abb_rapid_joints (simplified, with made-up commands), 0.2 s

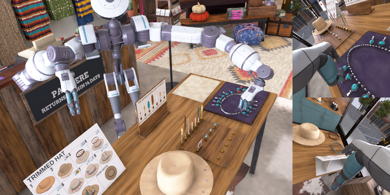R joints 96 59 -46 110 -115 94 -140, 720 -325 389, 0 0 -100, 100 0 0, 119, tips 21 -14 152, 30 130 154, 6 130 155. L joints 105 63 -102 48 137 -75 -95, 717 669 54, -3 3 -100, -36 93 3, 9, tips 24 -37 133, 26 -80 136, 9 -55 91. Torso joints 480. Base. Camera 1797 -196 1067, -81 17 -56, 27 96 -10
T_ROB_R: MoveAbsJ [95.7,58.6,-45.6,110.3,-115.3,93.8,-139.8], v10, fine, tool0;
T_ROB_R: g_MoveTo 119.0;
T_ROB_R: Set_thumb [21.3,-13.6,151.9];
T_ROB_R: Set_index [29.9,129.6,153.6];
T_ROB_R: Set_middle [5.7,130.3,154.5];
T_ROB_L: MoveAbsJ [105.1,63.1,-102.2,47.5,137.0,-74.8,-95.5], v10, fine, tool0;
T_ROB_L: g_MoveTo 9.3;
T_ROB_L: Set_thumb [23.6,-37.3,133.4];
T_ROB_L: Set_index [25.9,-79.5,135.5];
T_ROB_L: Set_middle [9.0,-54.5,91.1];
Set_torso [479.6];
Set_base [0.0,0.0,0.0];

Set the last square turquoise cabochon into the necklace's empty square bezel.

T_ROB_R: MoveAbsJ [95.7,58.5,-45.7,110.2,-115.4,93.8,-139.8], v10, fine, tool0;
T_ROB_R: Set_thumb [21.2,-13.5,151.9];
T_ROB_L: MoveAbsJ [108.4,63.3,-102.1,45.1,135.9,-79.4,-95.1], v300, fine, tool0;
T_ROB_L: g_MoveTo 22.4;
T_ROB_L: Set_thumb [24.6,-27.3,133.4];
T_ROB_L: Set_index [24.9,-89.5,135.5];
T_ROB_L: Set_middle [9.0,-54.5,92.5];
